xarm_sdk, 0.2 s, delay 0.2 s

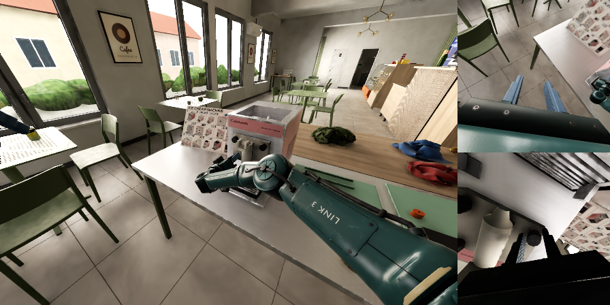R 704 -168 155, 71 -70 1, 53 54 -65, 34. L 510 380 413, 64 0 -77, 0 -100 0, 43. Base. Camera 118 -18 531, 85 -18 -50, -20 -98 0
right.set_servo_cartesian([703.9, -168.2, 155.4, -89.5, 49.3, -134.1])
right.set_gripper_position(263)
left.set_servo_cartesian([510.5, 380.3, 413.2, -179.7, -39.8, -0.4])
left.set_gripper_position(332)
base.move(0.0, 0.0, 0.0)

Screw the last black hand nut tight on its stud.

right.set_servo_cartesian([704.1, -167.7, 154.7, -89.4, 31.2, -134.1])
right.set_gripper_position(11)
left.set_servo_cartesian([510.5, 380.4, 412.4, -179.7, -39.8, -0.4])
base.move(-0.1, -0.1, 0.0)
